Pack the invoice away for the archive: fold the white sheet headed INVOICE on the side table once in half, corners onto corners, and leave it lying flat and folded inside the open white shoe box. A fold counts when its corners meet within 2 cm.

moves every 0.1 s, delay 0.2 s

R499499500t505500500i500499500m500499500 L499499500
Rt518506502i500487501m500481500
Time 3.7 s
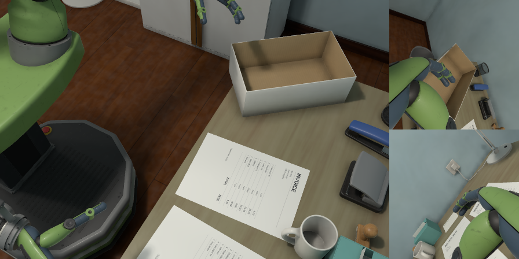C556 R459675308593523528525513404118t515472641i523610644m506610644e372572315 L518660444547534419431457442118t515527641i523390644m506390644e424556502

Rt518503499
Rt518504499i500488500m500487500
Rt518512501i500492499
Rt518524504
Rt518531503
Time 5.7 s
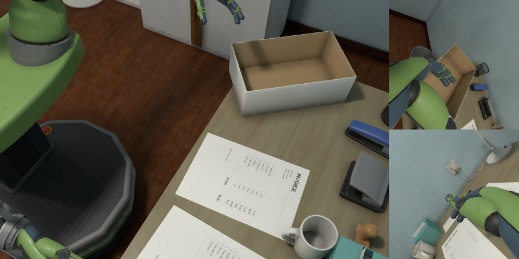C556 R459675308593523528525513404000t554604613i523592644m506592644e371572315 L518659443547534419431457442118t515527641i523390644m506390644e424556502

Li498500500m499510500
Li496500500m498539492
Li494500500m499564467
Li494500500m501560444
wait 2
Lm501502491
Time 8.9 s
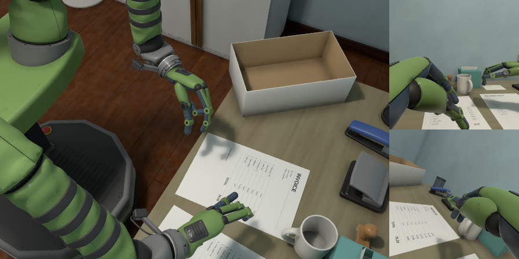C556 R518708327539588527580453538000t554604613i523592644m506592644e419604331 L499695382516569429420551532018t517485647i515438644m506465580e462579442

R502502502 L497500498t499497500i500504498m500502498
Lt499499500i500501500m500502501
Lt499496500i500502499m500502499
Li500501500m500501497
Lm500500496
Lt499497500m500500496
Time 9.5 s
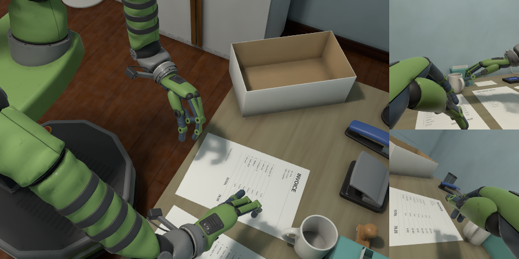C556 R521710328538590522578456545000t554604613i523592644m506592644e421606332 L496696381515570431424553537013t516481647i516442643m506465579e462580441

Li500497501m500501502
L499498501m500502503
hold
Lt498499500
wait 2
R502502500500498499500 L497503501499500497500
R506507500501495497500 L494508503497500493500
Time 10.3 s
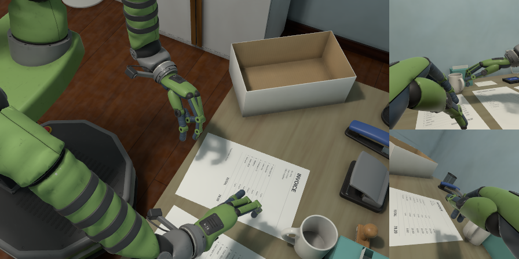C556 R521710328538590522578456545000t554604613i523592644m506592644e421606332 L496696381515570431424553537013t516480647i516439644m506466580e462579441

R511517498503490496500 L489517505494500486500
R515524497505487494500 L486523507491500481500
R516526497505487494500 L484525507490500480500
R514524498505488494500 L485523507491500481500t499500499m500501502
R513520499504489495500 L485521506492501483500e534563501
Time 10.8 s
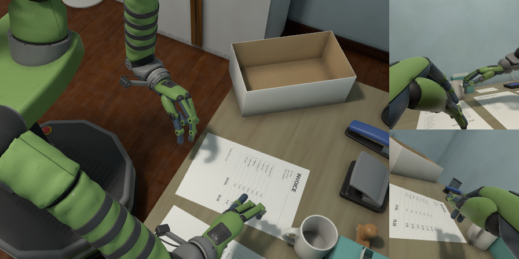C556 R527718327539586532567449554000t554604613i523592644m506592644e425623327 L493703383529558424437571531013t516480647i516439644m506466580e472598431

R508517499503492496500 L486520505493501486500e543560535
R505513500 L491516505493500488500e547556563
R502509500501498499500 L493512505494500489500e538551565
R501508500501498499500 L493510504494500489500e528547555
R501509500 L493511503495501489500e518547542
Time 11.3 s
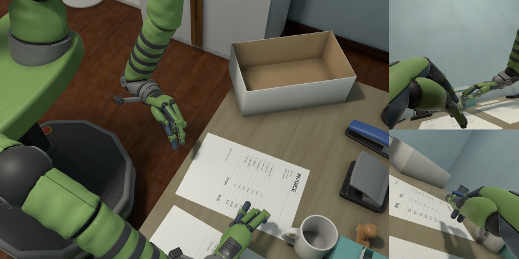C556 R531726327539583540558444559000t554604613i523592644m506592644e427642325 L488711385541542419455586522011t516478647i516439644m506466581e490625445

R501509500 L492516504494501486500e515557545
R500512500e500513500 L490525505491501481500e510577548
R499511500e500518500 L491531505489501478500e504585545
R499509500 L495532503489501478500e496577532
R497506501 L498528501491501481500e493558520
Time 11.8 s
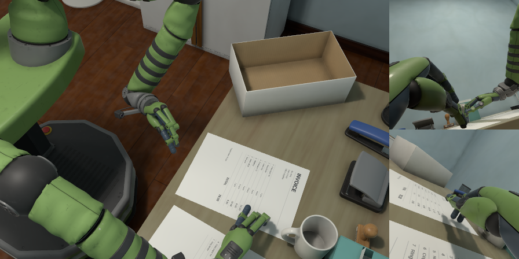C556 R531731327539582541557443559000t554604613i523592644m506592644e427650325 L485719387549521415478597511011t516478647i516439644m506466581e496655465

R493503503 L500520500494501487500m500500501e493539510
R486502506500501500500m500498500 L500511500497500493500e495522504
R478502510i500497501 L500504500499500497500e498509502
R472502513499502501500i500496501
R469501514499502501500i500495501
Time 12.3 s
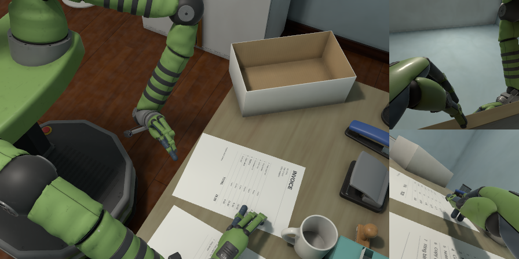C556 R528732329541581542557442558000t554604613i523593644m506594644e427645324 L485727387551503414497600501011t516478647i516439644m506466581e494672471

R472501513499502501500i500493500 L499499500
R478502510i500493500
R486502507i500493499 Lt499502498m500500501
Ri501493499
Ri501494499
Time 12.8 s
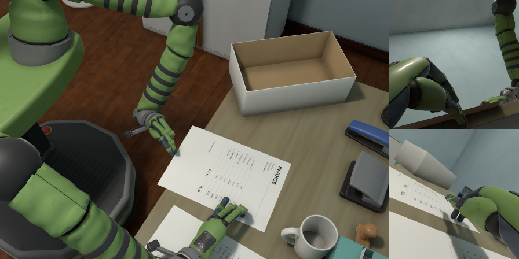C556 R518732334542581540558442557000t554604613i523591644m506593644e425632324 L485727387551503414497600502011t516478647i516439644m506465581e494672471

Ri501496499 Lt499504499m500501501
Ri500498500
R498502500499500501500i500499501
Ri500500502 Lm500501500
Ri499500503
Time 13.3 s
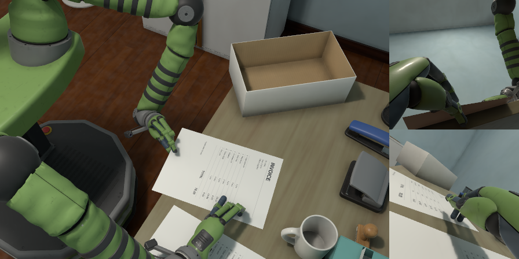C556 R517732334542581540558442557000t554604613i523591643m506593643e425632324 L485727387551503414497600502009t516477647i516439644m506466582e494672471

Ri499500502 Lt498503500m501501499
hold
Ri499497500
Ri500495498 Lt499501499m500500501
Ri500497498
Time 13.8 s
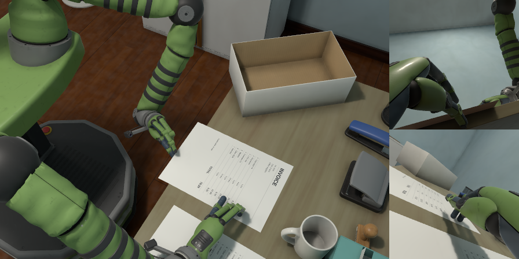C556 R517732334542581540558442557000t554604613i523593645m506593644e425632323 L485727387551503414497600502012t516479647i516439644m506467581e494672471

Ri501497497
Ri501497498
Ri501498500
Ri500500501
Ri500501502 Lt499497499i500503500
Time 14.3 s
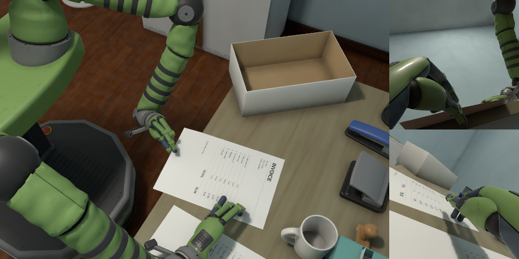C556 R517732334542581540558442557000t554604613i524591642m506594643e425632324 L485727387551503414497600502010t516478647i516439644m506466581e494672471

Ri499501502 Lt499495500i500505500m500500499e499503504
Ri498499503 L498499500t499495500e499504508
Lt498495500i499505500e499504508
Ri498495501 Lt499496499i500505500m500501501
Ri499492500 Lt499496499i500505500
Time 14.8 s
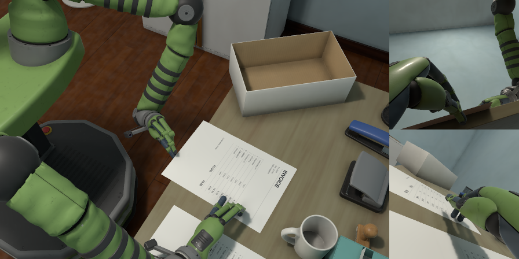C556 R517732334542581540558442557000t554604613i523595645m506594644e425632324 L485727387551503414497600502003t516473647i515444644m506466581e494673473

Ri499492499 Lt499496499i500506500
Ri500493498 Lt499495499i499506500
Ri501495498 Lt499495499i500506500
Ri502495498 Lt499495499i500506500
Lt499495499i501507499
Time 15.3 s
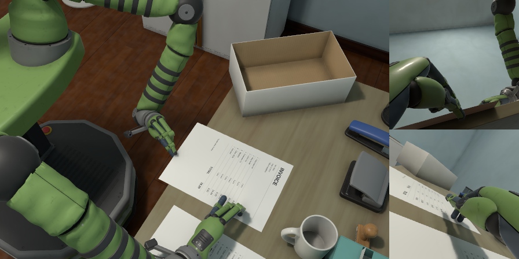C556 R517732334542581540558442557000t554604613i523591643m506593643e425632324 L485727387551503414497600502000t517466646i515451645m506466582e494673473

Ri501498500 Lt498500500i500504498m500500499
R498502500i499500501 Lt499495500i501508497
Ri499501501 Lt499491499i502511495m501500496
Ri499500501 Lt499487499i502513494
Lm500500496
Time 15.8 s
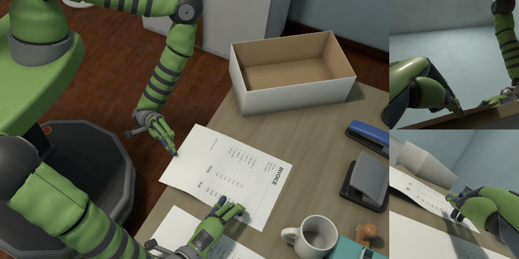C556 R517732334542581540558442557000t554604613i524592643m506594644e425632324 L485727387551503414497600502000t516467646i515453645m506466581e494673473

Lm500500496
Lm500500496
Lm500500497
Lt500492500i502507496
Lt499502501i501496498m500501500
Lt499511501i500487499m500501502
Lt499514500i500486500
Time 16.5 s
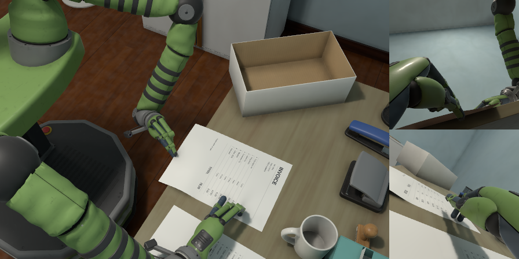C556 R517732334542581540558442557000t554604613i523593643m506594644e425632324 L485727387551503414497600502000t516466646i515452644m506466579e494673473

hold
Lt499506500
hold
Lt499502500
hold
Lt499501499m500499500
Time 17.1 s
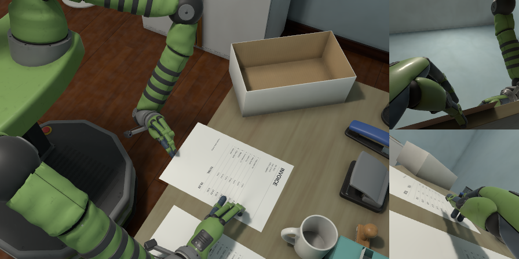C556 R517732334542581540558442557000t554604613i523593643m506594644e425632324 L485727387551503414497600502011t516478647i515439644m506467581e494673473

hold
Lt499502499m500499501
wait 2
L500500501
L501500502500501500500e499502509
L505499505500503500500e499500515
L508499507500504500500e499499519
L510499508500505500500e500496518
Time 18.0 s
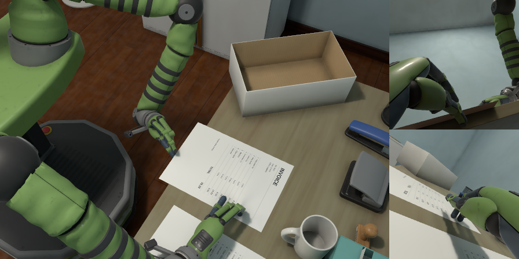C556 R517732334542581540558442557000t554604613i523593643m506594644e425632324 L485727387550503413497600502008t516476647i515438644m506467582e494673476

L510500508500505500500e500496517
L508500507500505500500t500504498e499498516
L505499505e498500514
L502499503t499505498m500499501e498502510
hold
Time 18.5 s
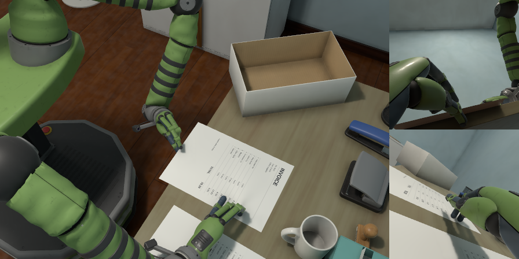C556 R517732334542581540558442557000t554604613i523593643m506594644e425632324 L489727390543503410497600502007t517475647i515438644m506467582e493672484

L500500500
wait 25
Lt499502499i500501500
Lt499495498i500506500
hold
Lt498495498i499506500
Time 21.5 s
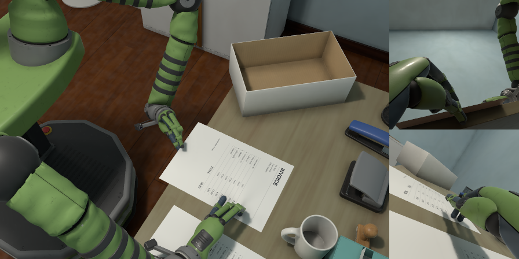C556 R517732334542581540558442557000t554604613i523593643m506594644e425632324 L490727391543503410497600502005t517472646i515439644m506466583e493673485

Lt498495498i500506499m500500499
Lt498495498i500506499
Lt499497499i500506500
Li500503499m500501499
Lt499494499i501507497m500501497
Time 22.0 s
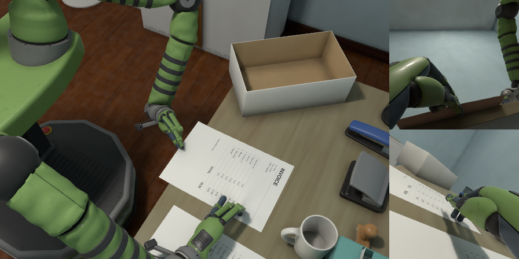C556 R517732334542581540558442557000t554604613i523593643m506594644e425632324 L490727391543503410497600502000t517460645i515445644m506466582e493673485

Lt499489498i501511495m500500496
Lt499488498i501513495m500500496
Lm500500496
Li502513495m500500496
L499498500501501502500m500500496
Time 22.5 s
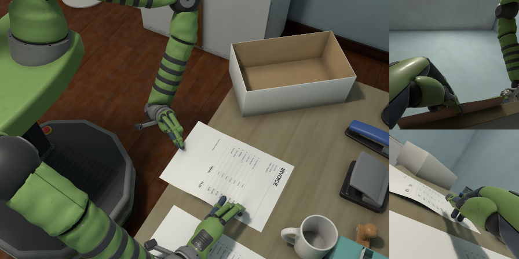C556 R517732334542581540558442557000t554604613i523593643m506594644e425632324 L490727391543503410497600502000t516459645i514446645m506466579e493673485

L499495500503501505500m500500496e500493510
R497502501 L500490500506500511500m500500496e500485522
L500485500510500517500m500500496e501472525
R496502502 L501481500513500522500m500500496
R495502502 L500480500515501525500m500500496
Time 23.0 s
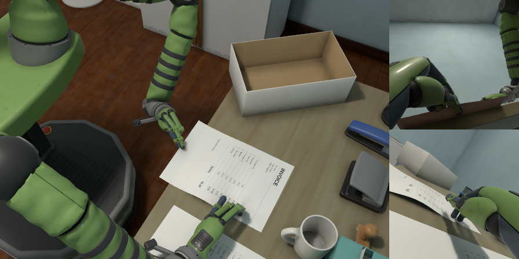C556 R517732334542581540558442557000t554604613i523593643m506594644e425631323 L490725391542515410484598509000t516459645i514446645m506466576e494667491

R494502503 L501479499515501526500
R494501503 L501479499515501526500m500500496
R494501503 L503478498515500526500
R494502503 L504478497516500526500m501500496
R493502503 L506477496516500526500m501500496
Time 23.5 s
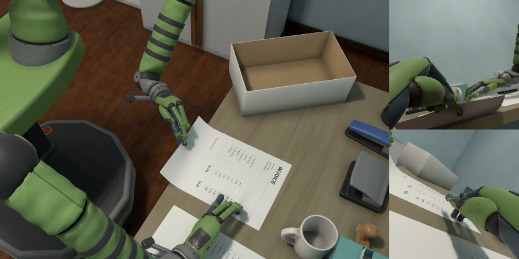C556 R515732335542581540558442557000t554604613i523593643m506594644e425630323 L491718390527551418448579532000t516459645i514446645m506466573e494638496

R492502503 L506477495516500526500
R492502503 L508478495515500526500m500500496
R493502503 L510478494515500526500
R493501503 L514479492516500526500
R494501503 L516480490516500527500m500500496
